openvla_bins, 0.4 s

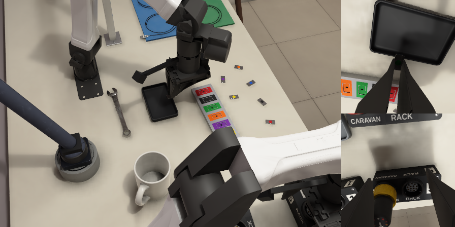R 239 194 700, -3 60 80, -29 -77 57, 75. L 2 -54 970, 1 59 81, -33 -76 56, 11. Camera 802, 0 -59 -81

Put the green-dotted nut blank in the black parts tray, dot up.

128 128 128 128 128 128 255 102 139 148 128 128 128 2
